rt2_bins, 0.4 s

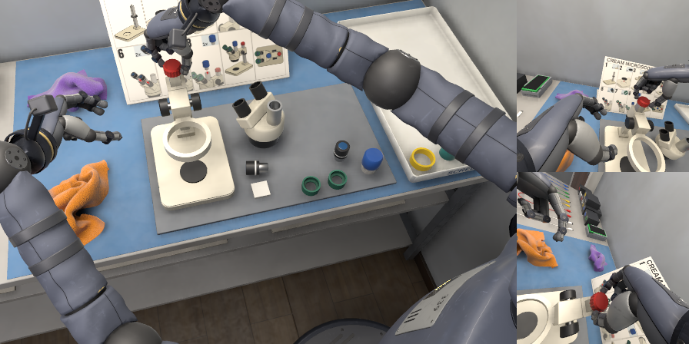R 734 17 1042, 0 0 -100, 89 46 0, 21, tips 14 22 124, 15 71 125, 7 45 69, -10 42 62, -22 41 55. L 688 184 1047, -9 -74 -67, -99 13 0, 56, tips 15 -12 124, 24 -82 125, 7 -82 125, -10 -40 66, -21 -39 59. Base. Camera 158 287 1671, 39 -34 -86, -63 -78 2

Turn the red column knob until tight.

0 128 128 128 128 128 128 216 113 135 128 144 122 128 128 128 128 128 128 128 128 128 128 128 128 128 128 128 128 106 128 128 128 128 128 128 128 128 128 128 128 128 128 128 128 128 128 128
